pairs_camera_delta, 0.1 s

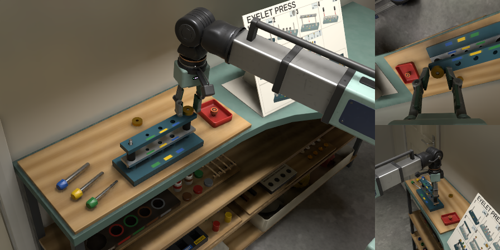R 1 -44 1126, -7 75 66, -90 23 -36, 38. Camera 842, 7 -75 -66

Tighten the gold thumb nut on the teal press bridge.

position x=+0 y=+0 z=+0 rotation rx=+0.0 ry=-0.1 rz=-0.1 grip=-20
